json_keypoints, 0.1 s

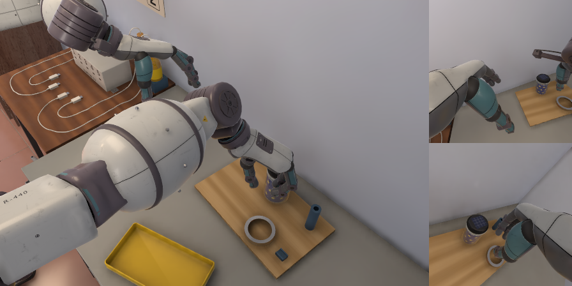R 881 -439 149, 0 0 -100, 79 -61 0, 28, tips 21 34 153, 34 82 154, 9 83 154. L 752 -193 264, 20 -32 -93, -95 -29 -11, 111, tips 21 7 154, 30 -123 155, 6 -125 154. Camera 588 -840 809, 26 62 -74, 92 -39 0
{"right": {"points": [880.0, -439.8, 268.7, 861.4, -424.5, 148.7, 899.7, -454.1, 148.7], "thumb": [21.1, 33.7, 153.0], "index": [34.1, 82.4, 154.4], "middle": [9.0, 82.5, 154.3]}, "left": {"points": [728.3, -155.0, 375.1, 690.4, -211.9, 256.9, 814.5, -173.9, 270.8], "thumb": [21.5, 6.9, 153.8], "index": [29.8, -122.9, 155.1], "middle": [5.9, -125.2, 154.4]}}

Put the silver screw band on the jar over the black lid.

{"right": {"points": [863.1, -459.3, 252.5, 841.3, -443.4, 132.7, 883.7, -473.5, 132.3], "thumb": [21.1, 30.5, 153.0], "index": [34.1, 85.1, 154.4], "middle": [8.9, 84.6, 154.3]}, "left": {"points": [739.5, -199.5, 352.9, 717.9, -274.1, 241.6, 833.0, -223.4, 257.5], "thumb": [21.5, 5.2, 153.2], "index": [29.8, -120.2, 154.9], "middle": [5.9, -121.2, 154.4]}}
